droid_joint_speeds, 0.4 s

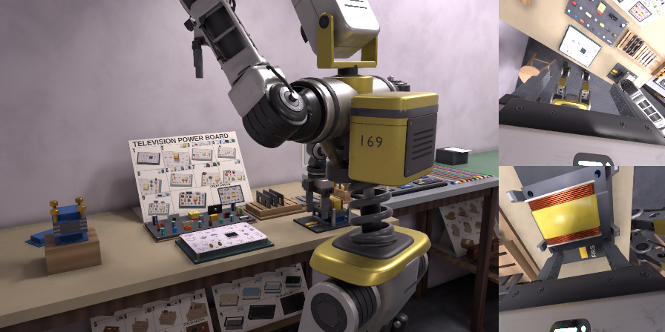R joints 87 69 -123 122 -112 61 -13, 315 -293 45, 0 0 -100, -95 31 0, 70. L joints 142 1 -120 60 -34 98 -132, 441 10 492, 0 0 -100, 0 -100 0, 110. Torso joints 463. Base. Camera -434 782 489, 68 -70 -22, -72 -70 -2

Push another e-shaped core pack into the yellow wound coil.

[0.00, 0.08, -0.01, 0.00, 0.00, -0.01, -0.09, 0.37, 0.00, 0.00, 0.00, 0.00, 0.00, 0.00, 0.00, 0.00, 0.000, 0.000, 0.000, 0.000]
